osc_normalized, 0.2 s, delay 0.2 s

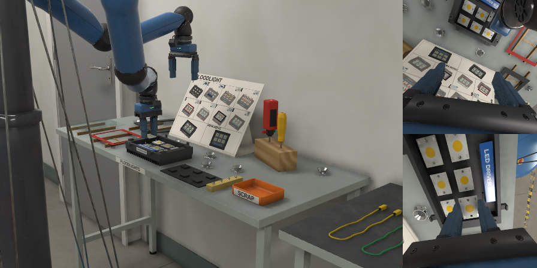R 497 50 76, 0 -1 -100, -96 26 0, 33. L 625 -21 292, 0 0 -100, 0 100 0, 94. Base. Camera -870 -1159 557, 79 56 -26, 58 -82 0

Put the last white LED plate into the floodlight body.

[0.001, 0.006, -0.014, 0.000, 0.000, 0.000, 0.49, 0.000, 0.000, 0.000, 0.000, 0.000, 0.000, -1.00, 0.000, 0.000, 0.000]
